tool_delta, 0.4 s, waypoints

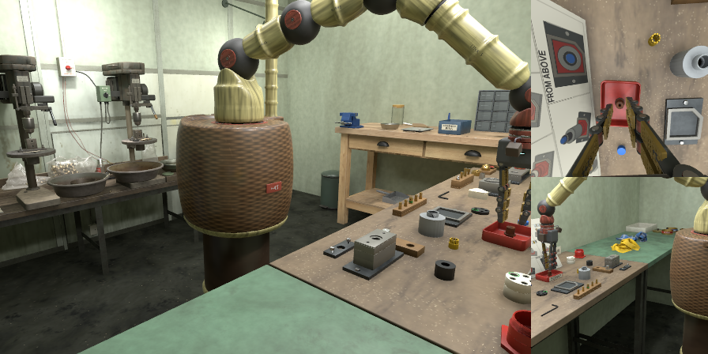R 589 286 795, 1 100 0, -70 1 72, 26. Base. Camera 1174, 0 23 97, 100 1 0

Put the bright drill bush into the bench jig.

R512512449499501500505 B501500500
